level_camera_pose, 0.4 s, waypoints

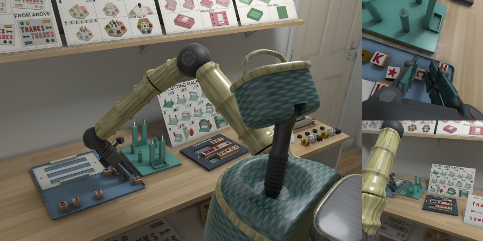R -206 868 1236, 44 84 30, 57 0 -82, 26. Camera 914, 1 45 89, 100 -3 0
R449717559544584530557500418026

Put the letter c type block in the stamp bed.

R449716559544585530557500418000
